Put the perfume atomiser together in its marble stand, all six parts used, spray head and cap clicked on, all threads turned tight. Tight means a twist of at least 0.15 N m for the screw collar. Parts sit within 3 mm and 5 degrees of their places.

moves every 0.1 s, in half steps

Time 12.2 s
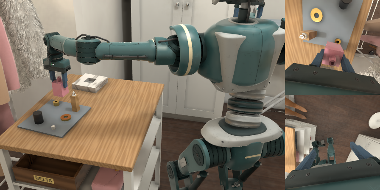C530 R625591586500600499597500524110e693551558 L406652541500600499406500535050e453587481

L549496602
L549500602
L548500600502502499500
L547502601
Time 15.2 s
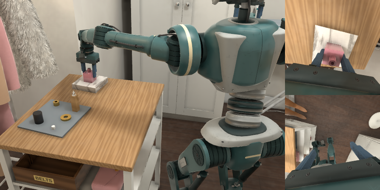C530 R625591586500600499597500524110e693551558 L430664588500600500406500535050e462589523

L500500500501500502517
hold
L500502500500500500500
L500502500
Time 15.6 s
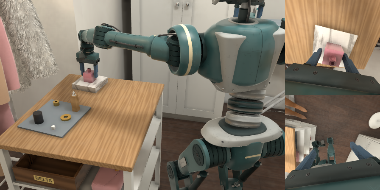C530 R625591586500600499597500524110e693551558 L430664588500600500406500535067e462589523

hold
hold
L499470496
L498442489e493464478
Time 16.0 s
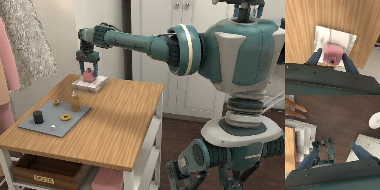C530 R625591586500600499597500524110e693551558 L430661588500600500406500535067e461588522

L497420473
L492420452
L486432430
L485450414
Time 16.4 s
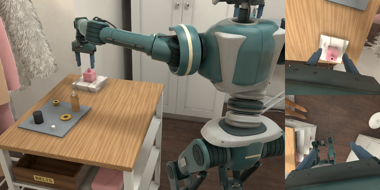C530 R625591586500600499597500524110e693551558 L428645576499600500406499535067e457580510

L485470402
L484482397
L483494396
L484500397
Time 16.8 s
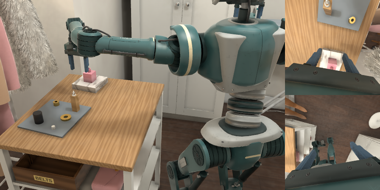C530 R625591586500600499597500524110e693551558 L425642555499600500406499535067e453583488

L483502396
L483502396499500498497
L483502396
L483506396
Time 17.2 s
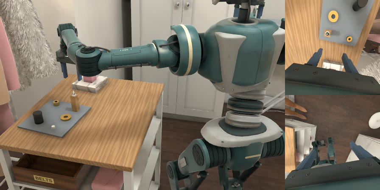C530 R625591586500600499597500524110e693551558 L421642534500600501407500535064e455593469

L484514397e525552430
L485528399e528554438
L486544411e529548447
L487560420497500499500
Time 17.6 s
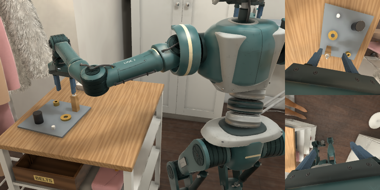C530 R625591586500600499597500524110e693551558 L418649514500600501407500535064e461603455

L490578439
L493590457e520518472
L494582477e511516488
L498566489e505512497
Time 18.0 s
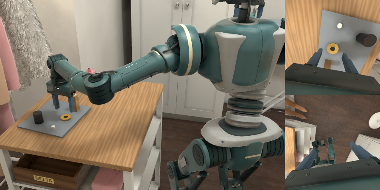C530 R625591586500600499597500524110e693551558 L416666506500600500407500536064e465608449

L500536500
L500514500
hold
hold
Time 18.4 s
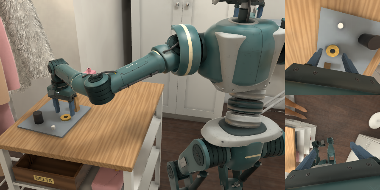C530 R625591586500600499597500524110e693551558 L416669506500600500406500535064e465608449

L500520500
L500540500
L499534498
hold
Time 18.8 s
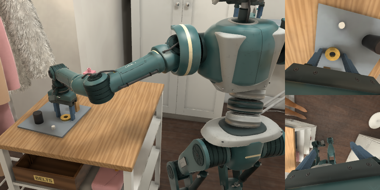C530 R625591586500600499597500524110e693551558 L416675506500600499406500535064e465608450

hold
hold
L500500500500500500460
L500500500500500500460
L500500500500500500460
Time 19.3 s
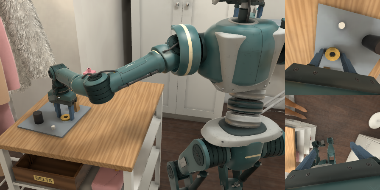C530 R625591586500600499597500524110e693551558 L416674506500600499406500535051e465608450

L500500500500500500460
L500500500500500500490
L500500500500500500490
L500500500500500500490
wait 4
L500472500
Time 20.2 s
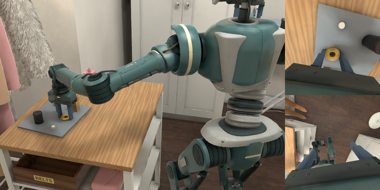C530 R625591586500600499597500524110e693551558 L416674506500600499406500535045e465608450

L501442502e502500496
L501416504e498498501
L499402510e494492506
L498398518e487482516
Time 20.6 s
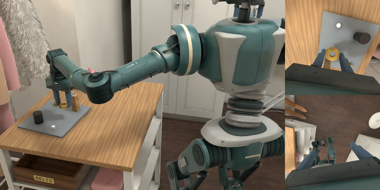C530 R625591586500600499597500524110e693551558 L416656507500600500406500535045e465607450

L498402533e479476529
L495418554
L494436574
L495464593
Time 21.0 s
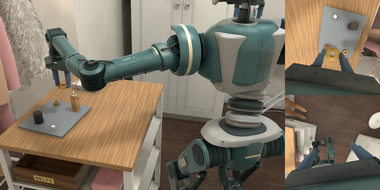C530 R625591586500600499597500524110e693551558 L415640519500600499407500535045e459600458

L498488600
L506498605
L513498605
L524498604
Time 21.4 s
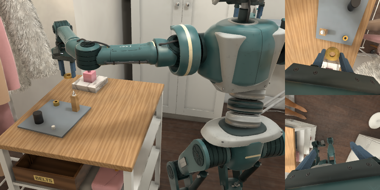C530 R625591586500600499597500524110e693551558 L417640541500600499406501535045e454589474

L532500601503500501500
L535504599e500460572
L534510597e503464580
L528514599
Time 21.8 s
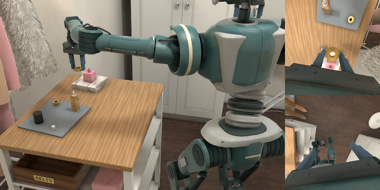C530 R625591586500600500597500524110e693551558 L424641562500600499406500535045e454582491

L528524599
L524528600501500502500
L520528595
L516528581
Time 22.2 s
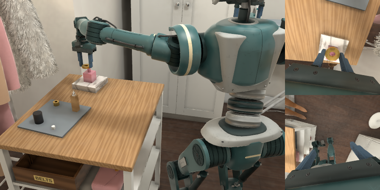C530 R625591586500600499597500524110e693551558 L429647582500600499406500535045e458580511

L511522563
L506512534
L502504513
hold
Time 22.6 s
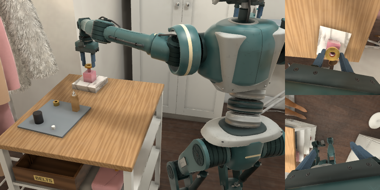C530 R625591586500600499597500524110e693551558 L430650588500600500406500535045e461582521

hold
L499502498
L499506498
L499510498
L499510498
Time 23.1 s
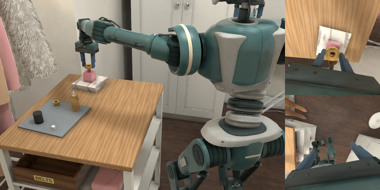C530 R625591586500600499597500524110e693551558 L430651588500600500406500535045e461583521

L500508500
L500508500
L500508500
L500506500
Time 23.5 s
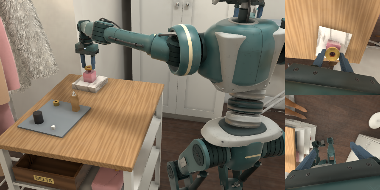C530 R625591586500600499597500524110e693551558 L430653588500600500406500535045e461584521

hold
hold
hold
L500506500
L500514500
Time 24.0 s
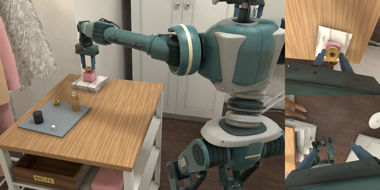C530 R625591586500600499597500524110e693551558 L430654588500600500406500535045e461584521

L500516500
L500514500
L500512500
L500510500
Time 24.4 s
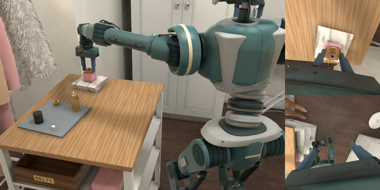C530 R625591586500600499597500524110e693551558 L430657588500600500406500535045e461585521

hold
L500502500
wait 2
L500500500500500500516
hold
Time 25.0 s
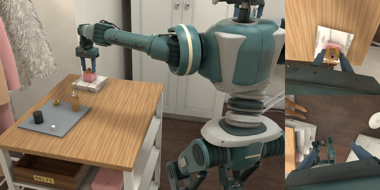C530 R625591586500600499597500524110e693551558 L430657588500600500406500535051e461586521

hold
hold
hold
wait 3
L499474488
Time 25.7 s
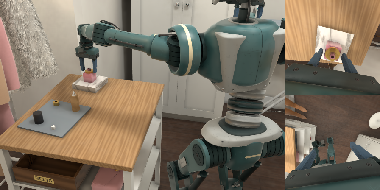C530 R625591586500600499597500524110e693551558 L430657588500600500406500535061e461586521

L497448473500500500491
L495440443
L493454415499500498486e471476406
L490474396e472490391
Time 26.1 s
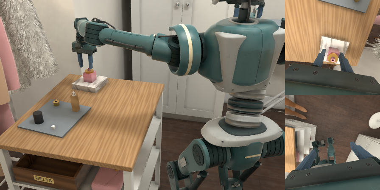C530 R625591586500600499597500524110e693551558 L429646575500600500406500535044e457580508

L489488391500500500493
L490498389
L491500390499500498495
L491502390
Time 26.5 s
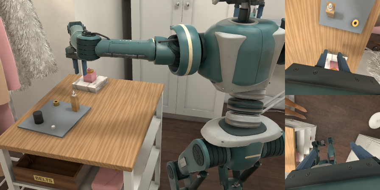C530 R625591586500600499597500524110e693551558 L427645552500600500406500535032e453585484

L490502389497500499497
L490502389
L492502392
L492502406e527552429
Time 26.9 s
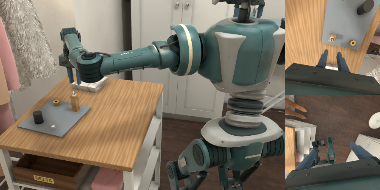C530 R625591586500600499597500524110e693551558 L425645529499600500406500535029e457596464

L492502428
L495502460
L499500484
hold
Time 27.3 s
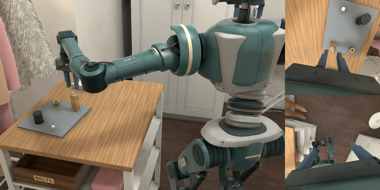C530 R625591586500600499597500524110e693551558 L424645522500600500406500535029e460601457

hold
L498520501
L498538501
L498544501
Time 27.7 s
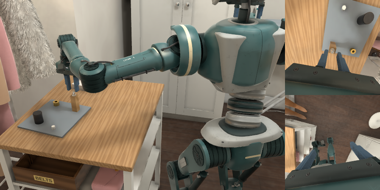C530 R625591586500600499597500524110e693551558 L424650522500600499406500535029e460601457

L500538500
L500524500
hold
hold
